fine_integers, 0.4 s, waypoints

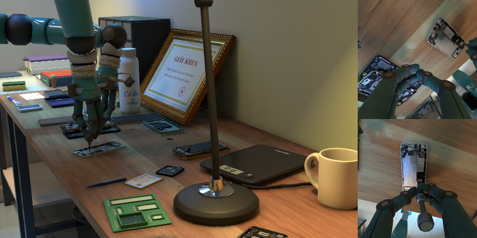R 493 -83 56, 1 0 -100, 34 -94 0, 3, tips 0 -9 145, 12 9 146, -12 13 145. L 562 49 56, -29 -12 -95, -70 -65 29, 0, tips 0 6 145, 12 -4 146, -12 -3 146. Base. Camera 172 -1256 391, 43 87 -25, 90 -45 -2
49323,-8269,5571,30940,5387,122,308,0,-940,14499,1152,871,14571,-1151,1285,14541,56228,4856,5630,26503,-11752,-3184,0,0,567,14510,1152,-394,14625,-1151,-316,14631,0,0,0

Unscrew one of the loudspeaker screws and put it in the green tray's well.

49055,-8359,5371,26423,16875,190,0,0,1136,13406,1152,-216,14083,-1152,-918,13536,56284,4821,5637,26459,-11707,-3119,0,0,388,14444,1151,-241,14542,-1151,-162,14586,55,-2,2
